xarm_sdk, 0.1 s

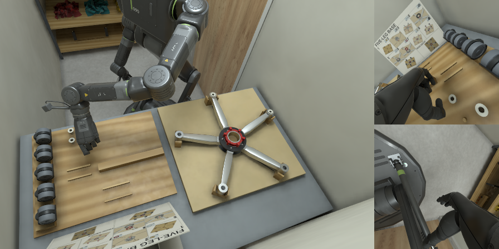R -42 -211 488, -65 53 -54, 3 -69 -72, 96, tips 15 -12 123, 21 106 124, 4 106 125, -12 107 122, -28 104 102. L 575 168 899, 0 0 -100, -56 -83 0, 23, tips 17 -20 106, 17 -73 108, 7 -43 74, -10 -40 66, -21 -40 59. Base. Camera 733 677 1776, -48 -26 -84, -62 78 11
right.set_servo_cartesian([-42.0, -210.8, 488.2, -126.7, 25.5, 32.8])
right.set_gripper_position(850)
right.move_thumb(15.1, -12.1, 123.1)
right.move_index(21.1, 105.7, 124.2)
right.move_middle(4.0, 106.4, 125.3)
right.move_ring(-12.5, 106.7, 121.6)
right.move_little(-28.0, 104.4, 102.2)
left.set_servo_cartesian([575.2, 167.7, 899.3, 179.9, 0.2, -33.9])
left.set_gripper_position(203)
left.move_thumb(16.7, -20.2, 106.3)
left.move_index(16.8, -73.3, 107.8)
left.move_middle(6.6, -43.1, 73.9)
left.move_ring(-9.9, -40.1, 66.0)
left.move_little(-21.3, -39.6, 59.1)
base.move(0.0, 0.0, 0.0)

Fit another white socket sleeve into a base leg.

right.set_servo_cartesian([-42.0, -210.8, 488.2, -126.6, 25.5, 32.9])
right.move_thumb(14.9, -12.0, 123.1)
right.move_index(21.1, 105.6, 124.3)
right.move_middle(3.9, 106.3, 125.3)
right.move_ring(-12.6, 106.7, 121.6)
right.move_little(-28.2, 104.3, 102.2)
left.set_servo_cartesian([574.9, 168.3, 899.3, 179.9, 0.3, -33.9])
left.move_thumb(16.6, -20.1, 106.3)
left.move_index(16.8, -73.3, 107.7)
left.move_middle(6.6, -43.1, 74.0)
left.move_ring(-10.0, -40.5, 65.9)
left.move_little(-21.7, -39.6, 58.3)
base.move(-7.1, 9.3, -3.3)
